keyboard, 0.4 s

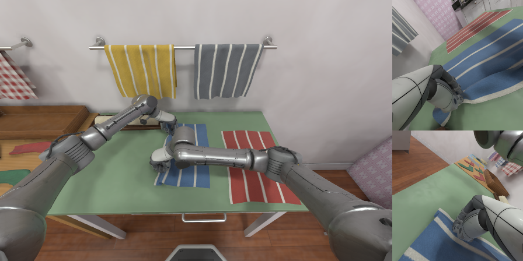R -151 611 338, 0 100 0, -100 0 4, 0, tips 19 50 131, 20 59 135, 6 54 132, -12 55 131. L -144 611 574, 1 100 0, -99 1 -13, 0, tips 18 -46 132, 24 -60 134, 6 -59 134, -11 -56 131. Base. Head 0 46. Camera 1427, 0 72 70, 100 0 0

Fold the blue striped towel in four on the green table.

R> d7 r16 j2 thumb 0 1 0 middle 0 -1 -1 ring 0 -1 0 L> d8 r15 w1 k1 j2 thumb 0 -2 -1 index 0 1 0
